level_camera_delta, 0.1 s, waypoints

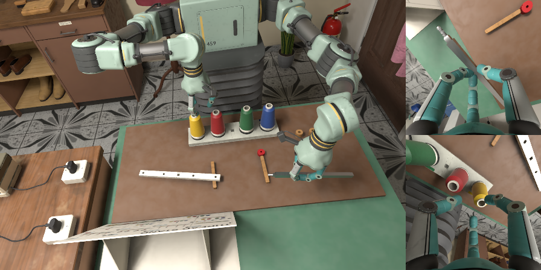R -94 695 718, 0 100 1, -99 0 -13, 49, tips 0 -33 146, 28 16 147, -28 16 147. L 187 723 431, -23 97 -1, -5 0 100, 5, tips 0 16 145, 2 -6 145, -8 -6 143. Base. Camera 878, -9 76 64, 99 12 0

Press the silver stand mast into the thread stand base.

R501500501500500500501t500501499i500500500m500500500 L476438532498500549518t500474484i473521472m525515479 B500500500
